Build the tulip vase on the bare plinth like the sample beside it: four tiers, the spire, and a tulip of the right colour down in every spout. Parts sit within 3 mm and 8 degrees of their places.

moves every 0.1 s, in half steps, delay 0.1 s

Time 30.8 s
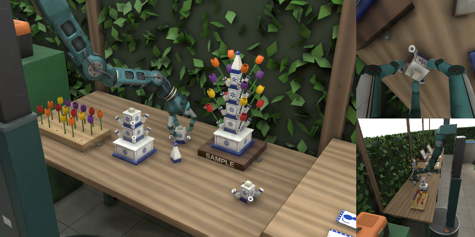C527 R502697605513598511401512509057t500463652i532518652m468518652e426615567

Ri502501501m498501501
hold
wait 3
Rt500504501i495497500m504497500
hold
Rt500505500m505497500
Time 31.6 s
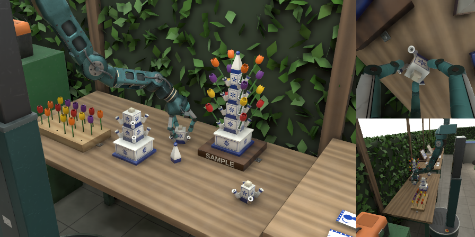C527 R502698605513598511401512509057t500463653i532518653m468519653e427614568

Rt500506500i495497500m504497500
Rt500506500i495497500m504497500
Rt500505500i499500500m505497500
Rt500506500m500500499
Rt500506500
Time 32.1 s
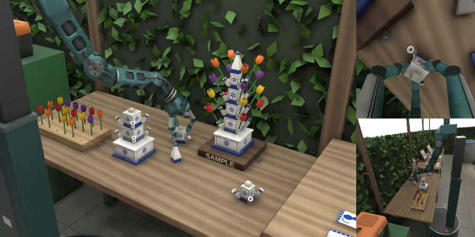C527 R502698605513598511401512509046t500472653i529516653m472516653e427614568

Rt500506500
Rt500503498i494497498m506497498
Rt500506496i487493495m514492496
Rt500511495i480489492m520489493
R500496500t500511495i480489492m520489492
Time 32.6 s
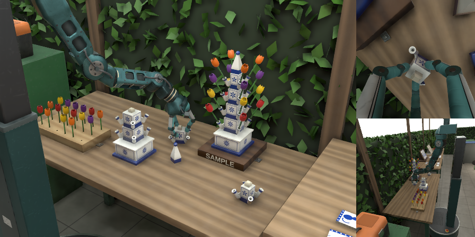C527 R502698605513598511401512509041t500477651i528516652m473515652e427614568

R500486500i481490492m519490492
R497470499i481490492m519490492
R493448497500502500500i481490492m519490492
R481428494497508499500i480490492m519490492
R461412485497518499500i480490492m520490492
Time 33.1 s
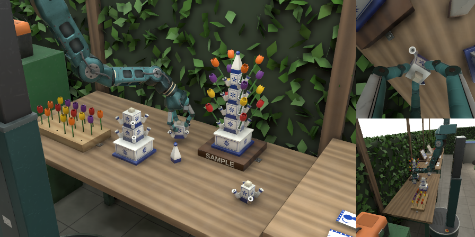C527 R501689604514598511401512511039t500478651i527516652m474515652e424616566

R441406477497526499500i480491492m520490492
R428402469498530501500i480491492m520490492
R422398464498530501500i480491492m520491492
R423398461497530502500t500509496i480491492m520491492
R421402459499530503500i480491492m520491492
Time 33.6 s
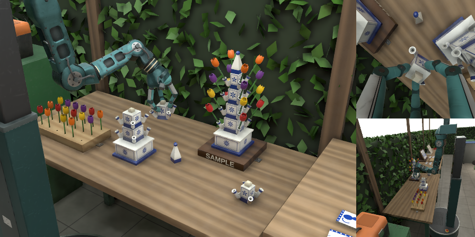C527 R484664597516598506407513534039t500478651i527516652m474515652e409620558

R416408455501528502500i480491492m520491492
R416424451501526502500i480491492m520491492
R418444447503524501500i479492492m520491492
R431468452502518499500i479492492m520491492
R451490463500512500500i479492492m520492492
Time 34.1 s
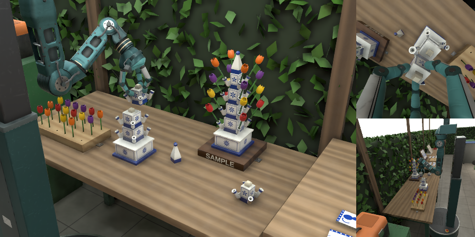C527 R462644584517598504417512555039t500478651i527516652m474515652e400622551

R470506477i479492492m520492492
R489512491i479492492m521492492
R499512498i479492492m521492492
Ri479493492m521492492
Ri479493492m521492492
